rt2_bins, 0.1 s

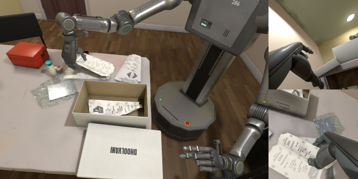R 752 -397 786, -49 -21 -84, 75 40 -53, 29, tips 17 31 148, 26 78 150, 5 78 149, -15 80 144, -33 89 130. L 658 320 738, 72 -67 -19, -25 0 -97, 77, tips 18 10 148, 25 -122 149, 7 -48 76, -12 -44 70, -25 -45 64. Camera 997 336 1367, -46 -49 -74, -78 62 7

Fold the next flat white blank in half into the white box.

0 128 128 128 128 128 128 209 128 130 128 128 128 128 128 127 128 128 128 128 128 128 128 128 128 128 128 128 128 84 128 128 128 128 128 128 128 128 128 128 128 128 128 128 128
